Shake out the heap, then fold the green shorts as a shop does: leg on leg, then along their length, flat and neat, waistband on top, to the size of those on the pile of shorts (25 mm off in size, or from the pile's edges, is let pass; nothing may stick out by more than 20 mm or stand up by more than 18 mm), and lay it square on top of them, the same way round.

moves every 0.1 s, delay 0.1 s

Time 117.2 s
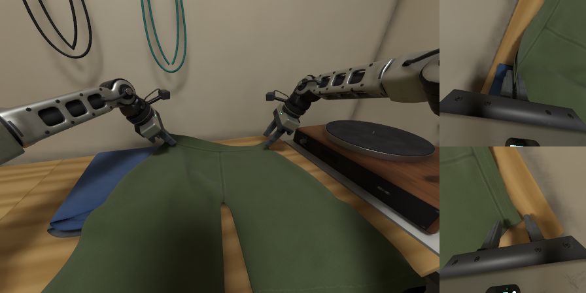C530 R542567388459588525509477597047e579505305 L459564375539581543541527413004e413527284 E486529

R507467495499499504500
R507474487498498509500
R507482478497497513500
R507487472497497515500
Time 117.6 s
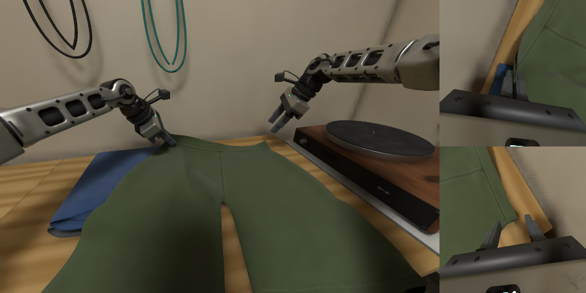C530 R545553386453585523509479597050e582503302 L459564375539581543541527413004e413527284 E486529

R507490469496497515500
R506490468496496516500
R506491468496496516500 L500500500
R507491468496496516500
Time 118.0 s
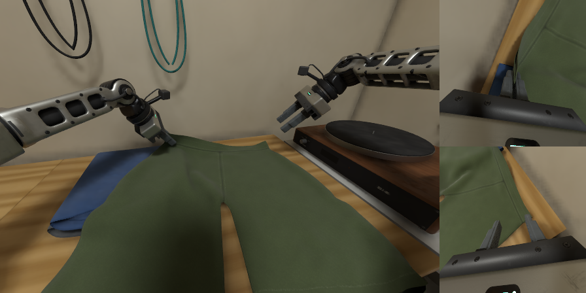C530 R548548373434573517509485599050e596504293 L459564375539581543541527413004e413527284 E486529

R508490468496496516500
R508490468496496515500
R508490468497496515500
R508490468497496516500
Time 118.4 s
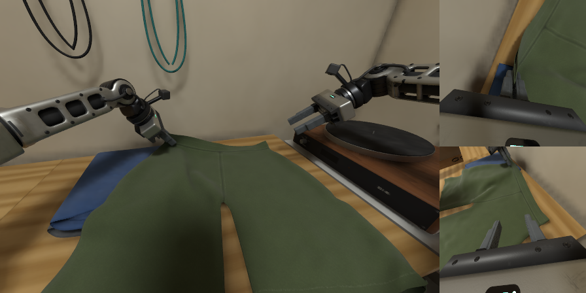C530 R551544359418556509506492600050e609511283 L459564375539581543541527413004e413527284 E486529

R508490470496497516500
R507490471496497515500
R506491475497497512500
R506493481498497509500
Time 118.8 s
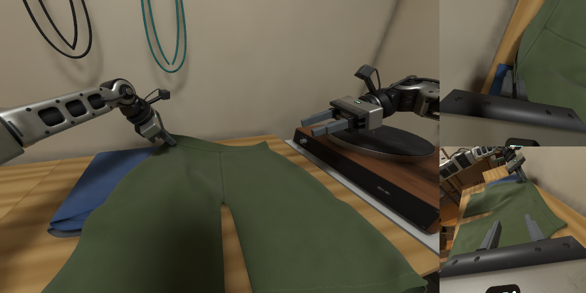C530 R554539346407536503502498600050e618523273 L459564375539581543541527413004e413527284 E486529

R503497489499498505500
hold
R500500500
hold
